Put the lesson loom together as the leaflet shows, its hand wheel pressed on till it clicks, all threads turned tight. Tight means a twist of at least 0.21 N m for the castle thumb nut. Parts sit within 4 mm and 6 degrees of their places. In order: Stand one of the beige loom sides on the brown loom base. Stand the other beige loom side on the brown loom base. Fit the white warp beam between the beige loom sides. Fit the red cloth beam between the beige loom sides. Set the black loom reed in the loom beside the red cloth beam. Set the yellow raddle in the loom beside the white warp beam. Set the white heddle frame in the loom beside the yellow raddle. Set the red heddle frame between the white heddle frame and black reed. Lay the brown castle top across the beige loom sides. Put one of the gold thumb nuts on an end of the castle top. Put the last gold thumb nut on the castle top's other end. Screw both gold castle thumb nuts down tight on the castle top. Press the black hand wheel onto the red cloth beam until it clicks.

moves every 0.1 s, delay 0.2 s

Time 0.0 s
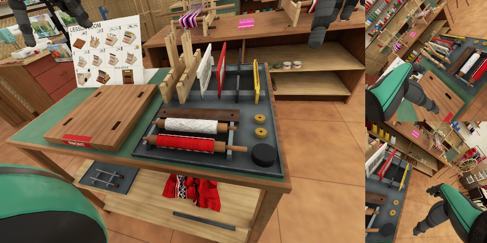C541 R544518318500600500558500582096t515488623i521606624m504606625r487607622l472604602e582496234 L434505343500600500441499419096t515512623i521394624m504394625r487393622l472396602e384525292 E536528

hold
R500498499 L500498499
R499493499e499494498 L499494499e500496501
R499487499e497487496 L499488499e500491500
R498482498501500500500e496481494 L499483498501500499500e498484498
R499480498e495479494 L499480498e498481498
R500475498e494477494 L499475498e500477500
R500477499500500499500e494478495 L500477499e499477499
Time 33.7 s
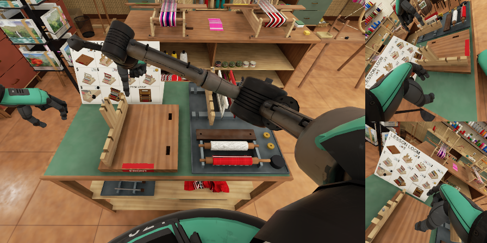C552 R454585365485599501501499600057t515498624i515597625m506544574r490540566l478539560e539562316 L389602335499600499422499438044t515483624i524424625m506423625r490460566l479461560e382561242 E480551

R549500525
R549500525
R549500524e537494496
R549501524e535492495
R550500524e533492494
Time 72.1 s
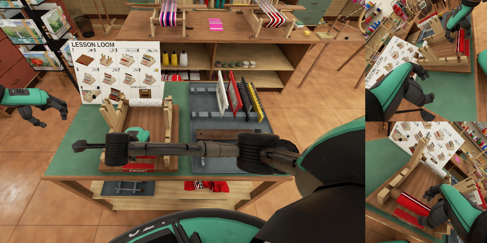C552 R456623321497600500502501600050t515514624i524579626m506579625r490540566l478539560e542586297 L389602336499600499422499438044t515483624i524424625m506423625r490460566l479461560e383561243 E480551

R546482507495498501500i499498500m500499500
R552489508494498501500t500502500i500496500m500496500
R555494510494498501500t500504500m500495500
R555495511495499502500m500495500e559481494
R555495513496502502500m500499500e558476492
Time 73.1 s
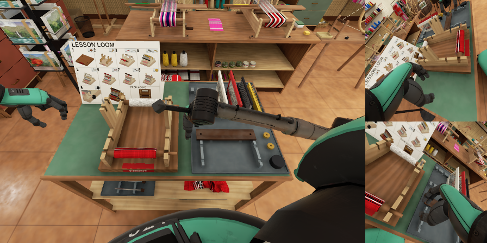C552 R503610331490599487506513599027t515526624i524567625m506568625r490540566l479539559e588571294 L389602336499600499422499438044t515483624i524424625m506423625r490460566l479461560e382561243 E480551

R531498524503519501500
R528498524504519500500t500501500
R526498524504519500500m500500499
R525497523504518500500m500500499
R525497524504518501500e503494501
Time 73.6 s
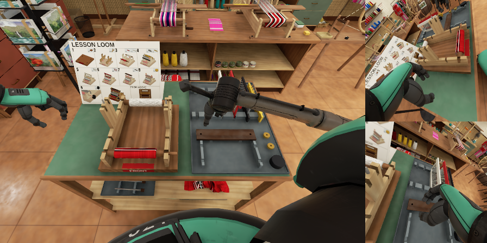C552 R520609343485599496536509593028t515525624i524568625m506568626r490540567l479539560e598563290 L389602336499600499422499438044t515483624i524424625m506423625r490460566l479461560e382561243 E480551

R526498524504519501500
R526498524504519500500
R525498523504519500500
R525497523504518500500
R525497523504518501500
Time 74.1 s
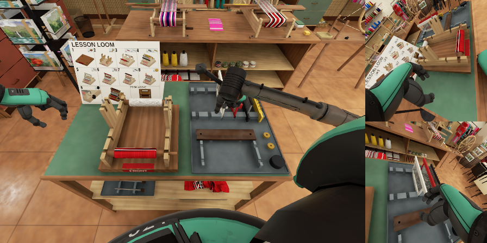C552 R533608356485599507565504576028t515525624i524569625m506568625r490540567l479539560e599562290 L389602335499600499422499438044t515483624i524424625m506423625r490460566l479461560e382561242 E480551

R526498523504519501500
R526498524504519500500
R526498525503519500500
R526499526503518500500
R528500530504518500500e490502510
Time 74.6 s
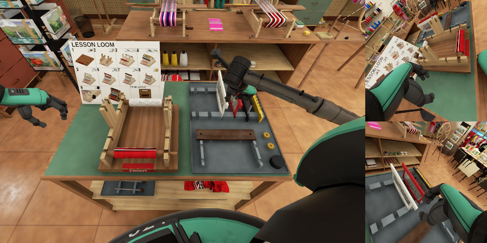C552 R547607368488598518586501551028t515525624i524569625m506568625r490540567l479539560e597563291 L389602336499600499422499438044t515483624i524424625m506423625r490460566l479461560e382561243 E480551

R530501533504519500500
R532502536503519500500
R533504538502518500500
R533506539502517500500
R530509537502515500500
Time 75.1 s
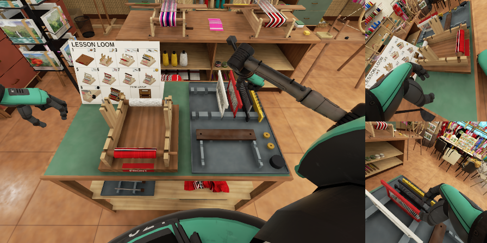C552 R563607385495596526598500520028t515525624i524569625m506568625r490540567l479539560e591565297 L389602335499600499422499438044t515483624i524424625m506423625r490460566l479461560e382561242 E480551

R523513529502511500500
R516514520502508500500
R509513510
R503509504
R500506500501500499500
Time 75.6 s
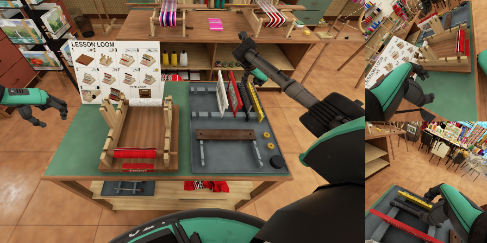C552 R575613400500596528600501499028t515525624i524569625m506568625r490540567l479539560e579566305 L389602335499600499422499438044t515483624i524424625m506423625r490460566l479461560e382561242 E480551

hold
hold
hold
hold
R501506500
R501514500
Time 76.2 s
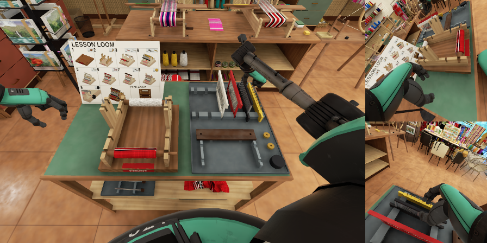C552 R576615400501596529600500498028t515525624i524569625m506568625r490540567l479539560e578566305 L389602335499600499422499438044t515483624i524424625m506423625r490460566l479461560e382561242 E480551

R501519500
R500519500t500502500i500498500m500498500
R500517500t500504500i500496500m500496500
R500514500i500496500m500496500
R500508499t500504500i500496500m500496500
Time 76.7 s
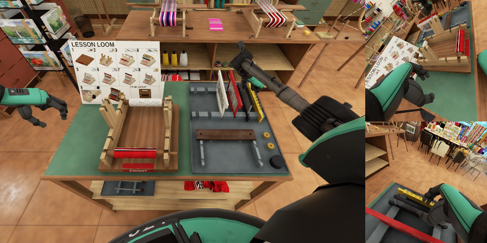C552 R576623400500596529600500498026t515526624i523568625m506567625r490540567l479539560e576568305 L389602335499600499422499438044t515483624i524424625m506423625r490460566l479461560e382561242 E480551

R500503499t500503500i500496500m500496500
Rt500503500i500496500m500496500
Rt500503500i500496500m500495500
Rt500503500i500496500m500495500
Rt499503500i500495500m500495500
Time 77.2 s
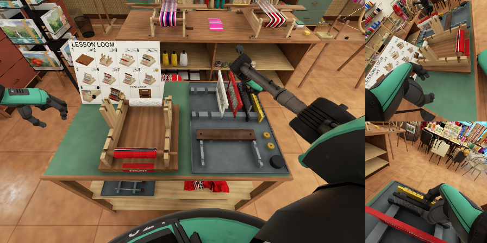C552 R576626400501596529600500498014t515532624i524561625m506561625r490540567l479539560e575569305 L389602335499600499422499438044t515483624i524424625m506423625r490460566l479461560e382561242 E480551

Rt499503500i500495500m500495500
Rt500504500i500495500m500495500
Rt500499500i500495500m500500499
Rt500503499i500499499m500499499
Rt501509497i499497498m500496498r500500498l500500499
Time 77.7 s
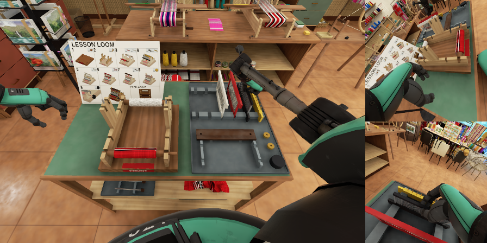C552 R576626400501596529600500498005t515534625i524555626m506555626r490540567l479539560e575569305 L389602335499600499422499438044t515483624i524424625m506423625r490460566l479461560e382561242 E480551

Rt501516495i498495498m499493498r500500497l500500497
Rt502517495i498493498m499493497r500500497l501500497
Rt501515495m499492496r500500497
Ri499492497r500500497l501501497
Rr500500497
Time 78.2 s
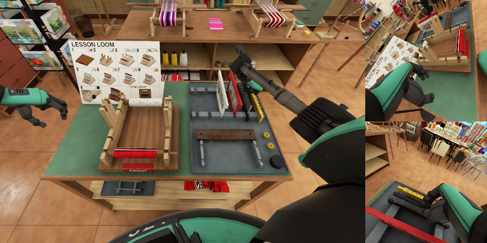C552 R576626400501596529600500498003t515536624i523554626m506554625r490540564l479539557e575569305 L389602335499600499422499438044t515483624i524424625m506423625r490460566l479461560e382561242 E480551

Rr500500497l500500498
R500499500i498493497r500500497l500500498
R500497500
R500493500e503495502
R500484500t502515495r500501498l500501499e506493502
R500475500
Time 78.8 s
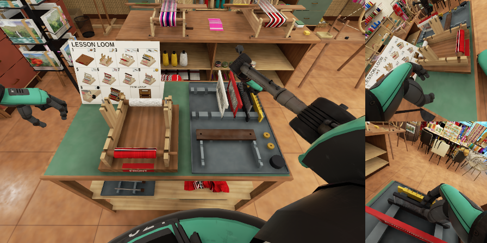C552 R576626400501596529600500498003t515536624i523554625m506554625r490540559l479540553e575569305 L389602335499600499422499438044t515483624i524424625m506423625r490460566l479461560e382561242 E480551

R500464500
R500456500r499501499l500501499
R499452498499499500500
R496453494499497500500
R491459488500494500500t501515495r500502499
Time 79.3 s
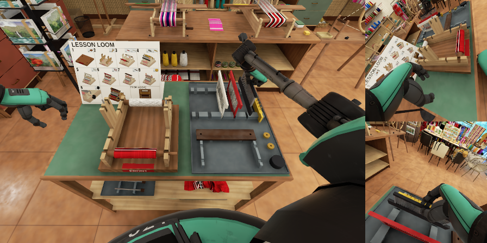C552 R576612400501596530600500498003t515536624i523554625m506554625r490541557l479541552e579565306 L389602335499600499422499438044t515483624i524424625m506423625r490460566l479461560e382561242 E480551

R486468482500490500500e521492491
R482479475500486500500e525494486
R478488470499484500500e526495482
R475495467499482501500
R474499466500481501500
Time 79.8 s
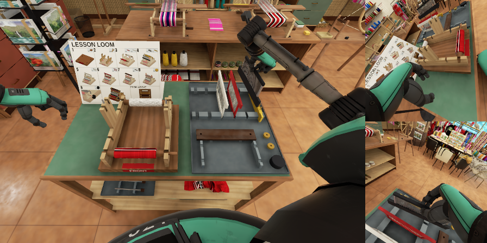C552 R571593393497596529599500512003t515536624i523554625m506554625r490543556l478541551e588561302 L389602335499600499422499438044t515483624i524424625m506423625r490460566l479461560e382561242 E480551

R474501465500481500500
R474501465499481500500
R474501465499481500500
R474501466499480501500
R474501468499480501500
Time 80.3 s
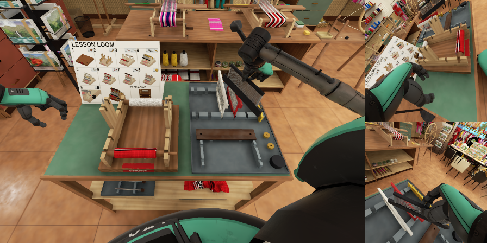C552 R557592376488596527590499543003t515536624i523554625m506554625r490543556l478541551e600557292 L389602335499600499422499438044t515483624i524424625m506423625r490460566l479461560e382561243 E480551

R475501470499481501500
R476502472499481500500e513477492
R478502474500481500500e512475493
R479502477500481501500
R479503478499481501500
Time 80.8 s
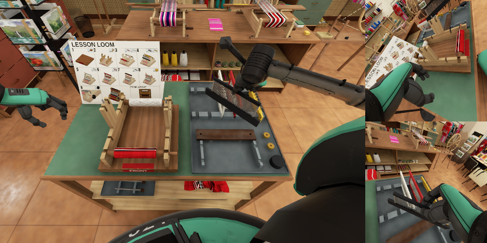C552 R544593360480596521571500571003t515536624i523554625m506554625r490543556l478541551e608549286 L389602335499600499422499438044t515483624i524424625m506423625r490460566l479461560e382561243 E480551

R479502479499480501500
R479502478500480500500
R479502479500481500500
R479502479500482501500
R477503480499482501500
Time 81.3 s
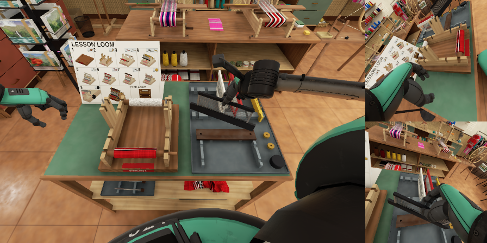C552 R533594348474596513543500590003t515536624i523554625m506554625r490543556l478541551e612538283 L389602335499600499422499438044t515483624i524424625m506423625r490460566l479461560e382561242 E480551

R474503480499482500500
R468502483500483501500
R462501486500486501500
R455501490500490500500
R449501493500494500500
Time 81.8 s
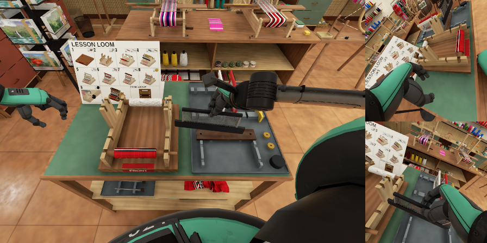C552 R519595338471596504512500599003t515536624i523554625m506554625r490543556l478541551e611541283 L389602335499600499422499438044t515483624i524424625m506423625r490460566l479461560e382561243 E480551

R445500496e447558522
R444500498
R444499499
R444500498
R445499499
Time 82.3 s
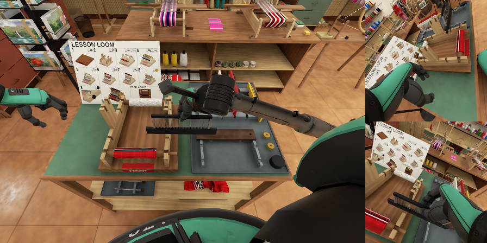C552 R493596335470596500502500600003t515536624i523554625m506554625r490543556l478541551e589572292 L389602335499600499422499438044t515483624i524424625m506423625r490460566l479461560e382561242 E480551

R446499499
R451500499501499501500e452505511
R457502499t501515495i499494498m499491496e460502508
R468505500e471501504
R478506500
